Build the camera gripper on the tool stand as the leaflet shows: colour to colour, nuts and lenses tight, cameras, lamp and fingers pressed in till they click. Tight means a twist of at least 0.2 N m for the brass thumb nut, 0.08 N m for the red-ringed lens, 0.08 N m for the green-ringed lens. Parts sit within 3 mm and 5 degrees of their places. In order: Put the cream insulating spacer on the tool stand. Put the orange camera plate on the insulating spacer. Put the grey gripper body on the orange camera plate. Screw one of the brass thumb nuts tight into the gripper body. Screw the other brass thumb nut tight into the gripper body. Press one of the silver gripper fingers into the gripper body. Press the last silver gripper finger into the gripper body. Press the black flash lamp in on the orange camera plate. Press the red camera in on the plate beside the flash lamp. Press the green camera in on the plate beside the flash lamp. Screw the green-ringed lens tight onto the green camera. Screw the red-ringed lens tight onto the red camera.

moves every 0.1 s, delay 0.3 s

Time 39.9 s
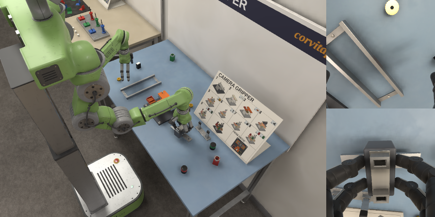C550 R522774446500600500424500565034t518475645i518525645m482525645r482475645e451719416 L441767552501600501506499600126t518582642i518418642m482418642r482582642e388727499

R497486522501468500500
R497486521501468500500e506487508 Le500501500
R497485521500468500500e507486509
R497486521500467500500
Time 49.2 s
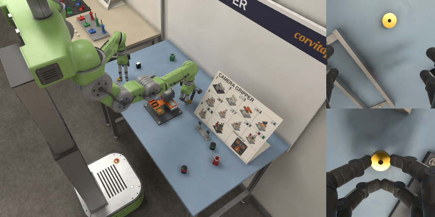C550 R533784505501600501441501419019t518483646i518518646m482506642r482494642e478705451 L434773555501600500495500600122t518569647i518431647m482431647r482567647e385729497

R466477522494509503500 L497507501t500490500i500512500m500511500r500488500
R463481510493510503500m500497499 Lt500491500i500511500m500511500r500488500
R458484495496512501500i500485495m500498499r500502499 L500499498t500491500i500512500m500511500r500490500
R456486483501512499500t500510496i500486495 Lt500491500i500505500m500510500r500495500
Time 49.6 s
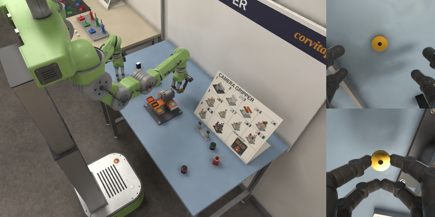C550 R521772518500600499433500426020t518483646i518518646m482506642r482494642e473701458 L427782559501600500482500598101t518562647i518446647m482445647r482553647e383731496

R459490478503511498500 Lt500491500i500505500m500505500r500496500
R467494480504509498500m500498499r500501499 Lt500490500i500503500m500503500
R480501487502505499500 Lt500495500i500501500m500501500r500499500
R491506494501502500500 Lt500495499i500512498m500513498r500488498
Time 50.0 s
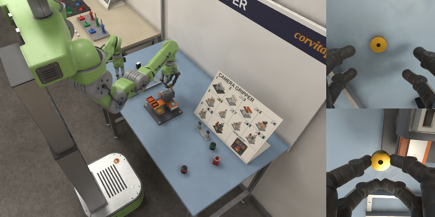C550 R504765519499600495422496438020t518483647i518518647m482506643r482493643e463703455 L427782560501600500482500598075t518550647i518459647m482459647r482540647e383732496

R497506498500501501500 Lt500499500i500501500m500501500r500499500
Rt501511496i499485495m500497499r500503499 Lt500496500i500504500m500503500r500497500
R500499498 Lt500498500i500496501m500495501r500505501
Li500497500
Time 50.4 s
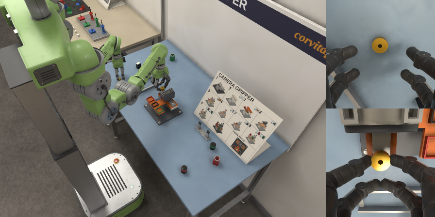C550 R494765513501600499416501445020t518483647i518518647m482506643r482493642e456710447 L427782559501600500482500598059t518541647i518466646m482466646r482534646e383731496

Lm500497500
hold
L500499498
hold
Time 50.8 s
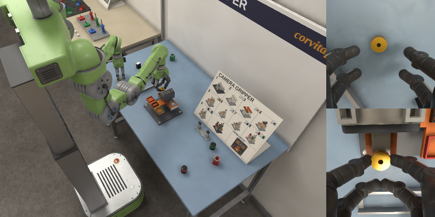C550 R494765513500600499416500446020t519483647i518519647m482506643r482493642e456710447 L427782559501600500482500598059t518538647i518464647m482464647r482536647e383731496

Rt500510496m500499499r500502499
hold
hold
R499500498
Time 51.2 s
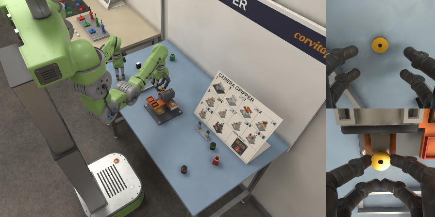C550 R494765513500600499416500446020t519483647i518519647m482506643r482493642e456710447 L427782559501600500482500598060t518538647i518462647m482462647r482537647e383731496

R499502498t500511496m500497499r500503499
R500504499
R500505499i500484494
R500505499
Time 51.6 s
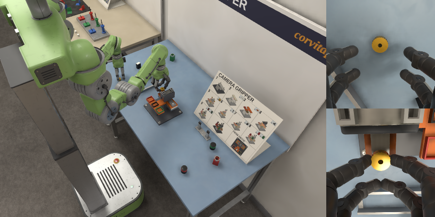C550 R494766513500600499416500445020t519483647i518519647m482507642r482493642e456710446 L427782559501600500482500598060t518538647i518462647m482462647r482537647e383731496

R500504498
R499502498
R499502499
Rt500510496i500485495m500498499r500502499
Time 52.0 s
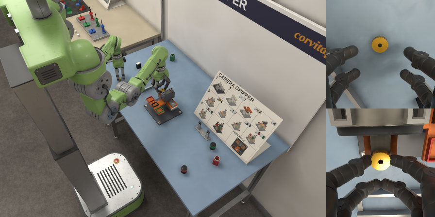C550 R494768513500600499416500446020t519483647i518518647m482506643r482493642e456711446 L427782559501600500482500598060t518538647i518462647m482462647r482537647e383731496

hold
hold
R499501498t500505499i500492498m500499500r500501500
R499500498t500500501i500499500m500499500r500501500
Rt500499500i500501500m500501500r500499500
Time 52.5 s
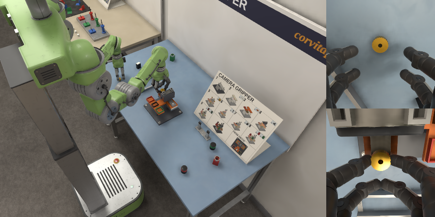C550 R494768513501600499416500446020t519483646i518518646m482507643r482493642e456711447 L427782559501600500482500598060t518538647i518462647m482462647r482537647e383731496

R500501500501500500500t500499500i500502500m500502500r500498500
R500501511t500499499i500502500m500503500r500497500
R498499520m500502500r500498500
R488498509
R479499489m500502500r500498500
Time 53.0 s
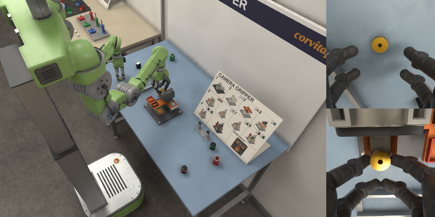C550 R494768513501600499416500445023t519481647i518520647m482508643r482492643e456711446 L427782559501600500482500598060t518538647i518462647m482462647r482537647e383731496

R493499469i500498500m500507502r500494502
R515499462m500508503r500492503
R530501477e511495494 Le501501501
R528501501t501512497
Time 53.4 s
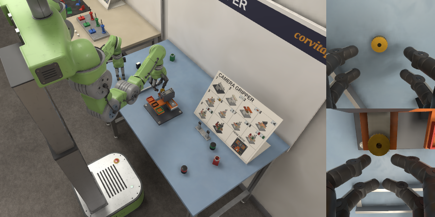C550 R489768515501600500416500445026t519480646i518522647m482510643r482489643e453712444 L427782559501600500482500598060t518538647i518462647m482462647r482537647e383731496

R508499526t500504500m500502501
R484500536t500501500
R469498521t500499500i500497499r500499500
R471498497t500499500i500489497
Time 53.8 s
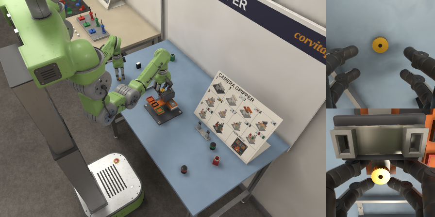C550 R499768510500600500416500446023t519481646i518520647m482519646r482482646e458709447 L427782558501600501482500598060t518538647i518462647m482462647r482537647e383732496

R491500471i500496499r500499501
R516499461m500501500r500499501 L499498497
R531501476
R528502499t502511497
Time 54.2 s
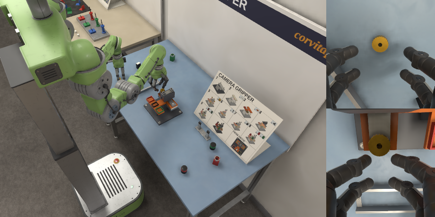C550 R489769515501600499416500445024t519480646i518520646m482519646r482482646e453711444 L427782560501600500482500598060t518538647i518462647m482462647r482537647e383732496

R508499526t500504499
R483499536t500501500
R468498521t500499501 L498501502500500500500
R470498498i500489498
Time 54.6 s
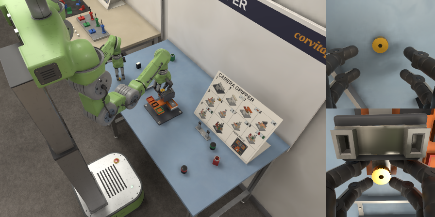C550 R499768509500600500416500445024t519480647i518520647m482520647r482481647e457711444 L427782558501600501482500598060t518538647i518462647m482462647r482537647e383732496

R491500472t500499500
R516499461i500499500
R531501475500501501500r500499500
R529501499t502511497
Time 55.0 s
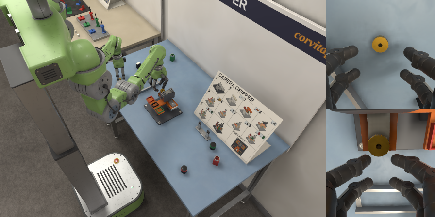C550 R489768515501600499416500445024t519480647i518520647m482520647r482481647e453712444 L426783560501600500482500598060t518538647i518462647m482462647r482537647e383732496

R508499526t500504499
R483499536t500501500
R468499521
R471498498i500489497
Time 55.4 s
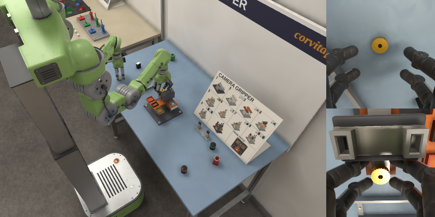C550 R499768509500600500416500446024t519479647i518520647m482520647r482480647e457711444 L427782558501600501482499598060t518538647i518462647m482462647r482537647e383732496

R491500472i500495499
R516499462i500499500
R531501475
R528502499t502511498
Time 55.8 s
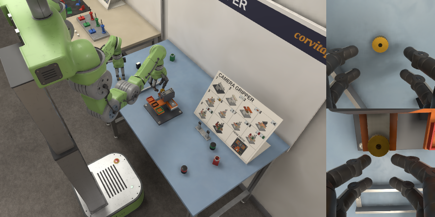C550 R490769516500600499416500446025t519480646i518521647m482520647r482480647e454711447 L427782559500600500482500598060t518538647i518462647m482462647r482537647e383732496

R507499526t500504499
R483499536t500501500 L499500501
R468498521t500499500
R471498497i500489498
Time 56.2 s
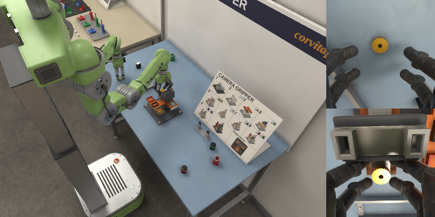C550 R499769510499600500416500446023t519481647i518520647m482521647r482480647e458710447 L427782558500600501482499598060t518538647i518462647m482462647r482537647e383732496

R491500472i500495499
R515499462i500499499
R531500476
R529501499t502511497i500501500e517488513 Le501501501
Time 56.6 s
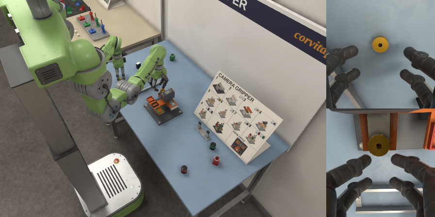C550 R490769516500600499416500446025t519480647i518521647m482520647r482480647e454711447 L427782559501600500482500598060t518538647i518462647m482462647r482537647e383732495

R508499525t500504499
R485500537t500501500
R481499529
R491498516t500499500i500488498
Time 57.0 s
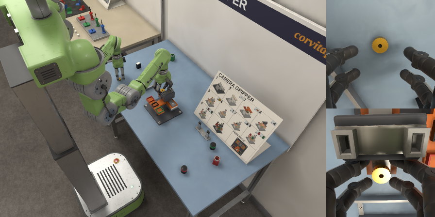C550 R499768509500600500416500446024t519480647i518520646m482520647r482480647e457711444 L427782558500600501482499598060t518538647i518462647m482462647r482537647e383732495

hold
R500499498i500498500
hold
hold
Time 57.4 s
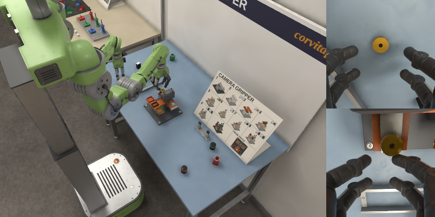C550 R494769519500600499416499446025t519480646i518522647m482520647r482480647e458708452 L427782559501600501482500598060t518538647i518462647m482462647r482537647e383732496

R500499497
R500499498
R500499498
hold
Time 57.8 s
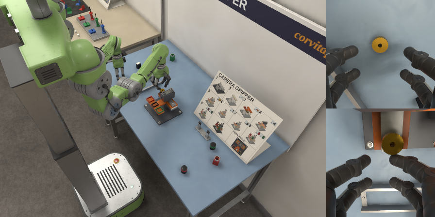C550 R495768519500600500416500446024t519480646i518520647m482520647r482480647e457708451 L427782559501600501482499598060t518538647i518462647m482462647r482537647e383732496

hold
hold
R487500490
R478500480
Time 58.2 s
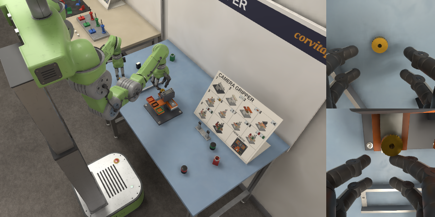C550 R495768519500600500416500446024t519480646i518520647m482520647r482480647e457708451 L427782559501600500482500598060t518538647i518462647m482462647r482537647e383732496

R492500468
R515499463
R529501477t501508498
R527501502t501511498
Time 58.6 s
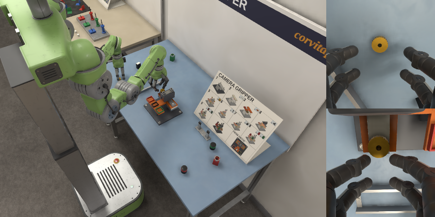C550 R490769515500600500416500446024t519480646i518520647m482520647r482480647e454711446 L427782559500600500482500598060t518538647i518462647m482462647r482537647e383732496

R508499526t500503500
R484499535
R470499519t500499500
R471498497i500490497
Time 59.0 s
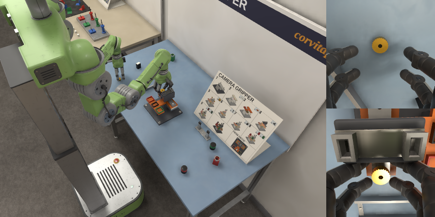C550 R499768508500600500416500445024t518480646i518520647m482521647r482480647e457711444 L427782559501600501482499598060t518538647i518462647m482462647r482537647e383732496

R492500472
R516499462i500499500
R530501475
R527501500t501511498
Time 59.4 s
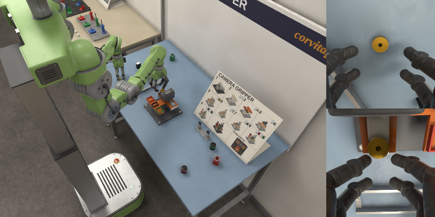C550 R490769515500600500416500446025t518480646i518521647m482520647r482480647e454711447 L427782559500600500482500598060t518538647i518462647m482462647r482537647e383732496

R508499526t500503499
R484499536
R470499520t500499501
R471498497t500499501i500490498
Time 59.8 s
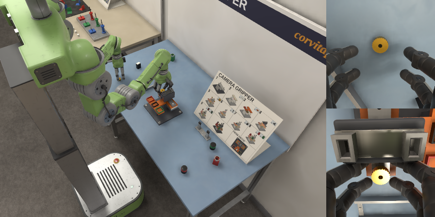C550 R499768508500600500416500446024t518480647i518520647m482521647r482480647e457711444 L427782558501600501482499598060t518538647i518462647m482462647r482537647e383732496

R491500471
R515499462i500499499
R531502475t502506498e510496493 Le500501501
R528501499t502512497
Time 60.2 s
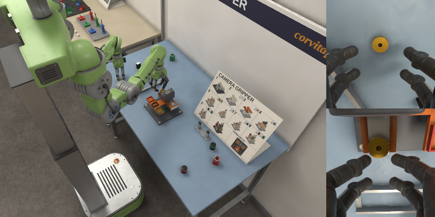C550 R490768515500600499416500446025t518480647i518521647m482520647r482480647e454711447 L427782559500600500482500598060t518538647i518462647m482462647r482537647e383732496

R508499526t501503499
R484499536
R470499520t500499500
R470498498i500490498
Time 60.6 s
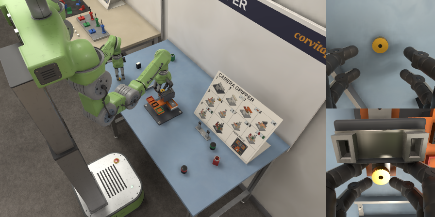C550 R499768509499600500416499446023t519481646i518520646m482524647r482480647e458709447 L427782558500600501482499598060t518538647i518462647m482462647r482537647e383732496

R491500472
R516499461i500498500
R531501474
R528501499t501512498
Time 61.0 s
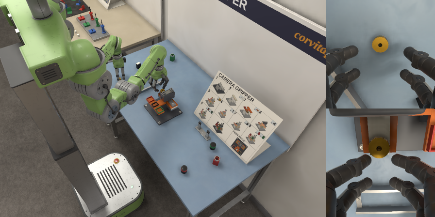C550 R490769515500600499416500446025t519480646i518521646m482520647r482480647e454710447 L427782559500600500482500598060t518538647i518462647m482462647r482537647e383732496

R508499526t500503499
R483500536
R470499520t500499500
R470497498i500489498
